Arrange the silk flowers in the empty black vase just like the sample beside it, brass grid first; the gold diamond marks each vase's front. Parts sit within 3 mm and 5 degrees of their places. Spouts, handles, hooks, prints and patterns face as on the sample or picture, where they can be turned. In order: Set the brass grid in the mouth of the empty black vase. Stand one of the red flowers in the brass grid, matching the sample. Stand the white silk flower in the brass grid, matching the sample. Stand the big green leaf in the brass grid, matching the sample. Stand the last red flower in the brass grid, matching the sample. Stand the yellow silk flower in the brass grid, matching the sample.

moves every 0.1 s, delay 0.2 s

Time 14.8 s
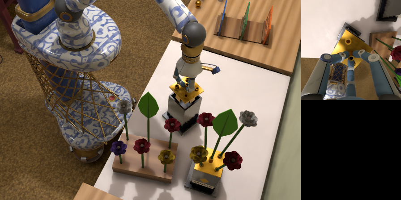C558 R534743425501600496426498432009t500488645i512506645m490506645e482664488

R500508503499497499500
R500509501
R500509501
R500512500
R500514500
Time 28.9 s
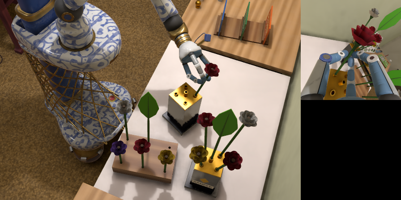C558 R547734425543524413413483453010t500483647i509506646m490506646e474656500

Rt500497500m494504501
hold
hold
hold
R498500507
R495499514
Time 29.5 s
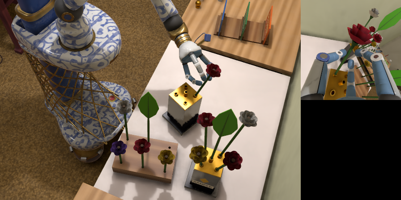C558 R547734425543524413413483453025t500478647i517510647m482510647e474656500

R490500516500501500500
R483502512499503499500
R472507504498506498500
R462512496498509497500
R457515489498512497500e509508504
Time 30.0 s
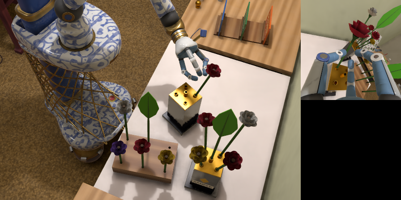C558 R543734431541524412412484455025t500478647i518510647m482510647e472654503

R456517484497513497500
R456518482497513496500
R456519479497513496500
R457519479497513496500
R457518479497514496500
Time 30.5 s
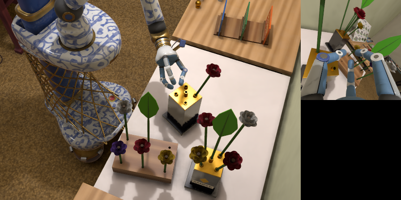C558 R520742425524517404404488474025t500479647i518510647m482510647e477658503

R457518478497513496500
R457518478497513496500
R458518478497513497500
R460517478497512497500
R466515481498510497500
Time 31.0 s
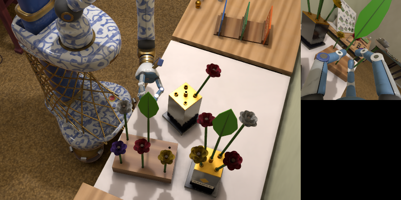C558 R493754411499510401400496501025t500479647i518510647m482510647e488671495

R473511485499508497500
R483507489499506498500
R491503493
R496501497
hold
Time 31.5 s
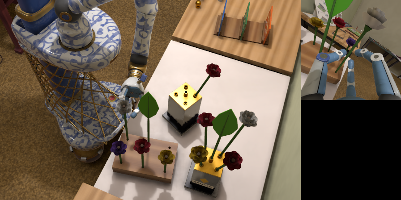C558 R478760403484507401401501516025t500479647i518510647m482510647e492678489

hold
hold
hold
R500501494
R500502488500501500500
R499501487
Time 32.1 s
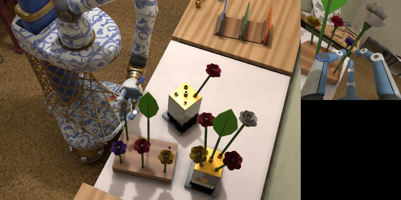C558 R477760402484507402401501516025t500479647i518510647m482510647e492678488

R498500491
R499499495
hold
hold
Rt500503500i497499500m503498500
